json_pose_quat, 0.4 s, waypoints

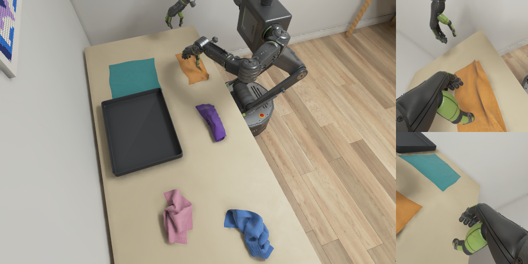R 471 -258 893, 3 1 -100, 100 0 3, 43, tips 15 17 124, 21 76 125, 4 76 125, -12 76 122, -28 78 109. L 448 23 837, 0 -2 -100, -27 96 -2, 73, tips 15 -4 125, 21 -92 126, 4 -91 125, -12 -93 122, -28 -94 107. Base. Camera 789 1081 1835, -17 -49 -85, -95 33 0
{"right": {"position": [0.471, -0.258, 0.893], "rotation": [0.005, 0.709, 0.705, 0.014], "gripper": 0.043, "thumb": [0.015, 0.017, 0.124], "index": [0.021, 0.076, 0.125], "middle": [0.004, 0.076, 0.125], "ring": [-0.012, 0.076, 0.122], "little": [-0.028, 0.078, 0.109]}, "left": {"position": [0.448, 0.023, 0.837], "rotation": [0.002, 0.138, -0.990, 0.010], "gripper": 0.073, "thumb": [0.015, -0.004, 0.125], "index": [0.021, -0.092, 0.126], "middle": [0.004, -0.091, 0.125], "ring": [-0.012, -0.093, 0.122], "little": [-0.028, -0.094, 0.107]}, "base": [0.000, 0.000, 0.000]}

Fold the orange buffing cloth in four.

{"right": {"position": [0.474, -0.261, 0.893], "gripper": 0.044}, "left": {"position": [0.448, 0.007, 0.820], "rotation": [0.000, 0.019, -1.000, 0.011], "gripper": 0.076, "thumb": [0.015, -0.001, 0.124], "index": [0.021, -0.093, 0.126], "middle": [0.004, -0.092, 0.125], "ring": [-0.012, -0.094, 0.122], "little": [-0.027, -0.094, 0.107]}}
